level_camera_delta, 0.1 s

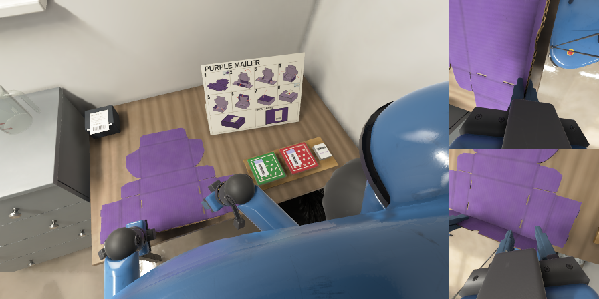R -43 713 220, -36 92 16, 74 17 65, 46. L -261 783 120, -6 97 24, 24 25 -94, 7. Base. Camera 1599, 0 86 50, 100 0 0

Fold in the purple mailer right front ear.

R541505466502497503500 L500501500500500500493 B500500500
